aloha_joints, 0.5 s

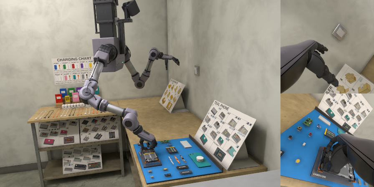R joints -20 43 91 54 -34 -17, 360 -503 35, 0 0 -100, 98 19 0, 7, tips 15 30 109, 22 62 110, 5 43 72, -11 40 65, -27 38 58. L joints 18 14 140 0 -100 0, 480 345 444, 35 24 -91, -93 1 -35, 96, tips 15 12 123, 26 -105 124, 5 -106 125, -16 -106 122, -40 -102 103. Torso joints 570. Base. Camera 554 -1721 665, -18 96 -22, 98 17 -5
[0.317, 0.243, 2.441, 0.001, -1.749, -0.001, 1.00, 0.015, 0.012, 0.123, 0.026, -0.105, 0.124, 0.005, -0.106, 0.125, -0.016, -0.106, 0.122, -0.040, -0.102, 0.103, -0.357, 0.754, 1.589, 0.940, -0.599, -0.301, 0.07, 0.015, 0.030, 0.109, 0.022, 0.062, 0.110, 0.005, 0.043, 0.072, -0.011, 0.040, 0.065, -0.027, 0.038, 0.058, 0.570, 0.000, 0.000, 0.000]

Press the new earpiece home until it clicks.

[0.317, 0.243, 2.442, 0.002, -1.749, -0.001, 1.00, 0.015, 0.012, 0.123, 0.026, -0.105, 0.124, 0.005, -0.106, 0.125, -0.016, -0.106, 0.122, -0.040, -0.102, 0.103, -0.378, 0.780, 1.615, 0.921, -0.590, -0.241, 0.00, 0.016, 0.036, 0.109, 0.022, 0.056, 0.110, 0.005, 0.043, 0.074, -0.011, 0.040, 0.065, -0.027, 0.037, 0.059, 0.570, 0.000, 0.000, 0.000]
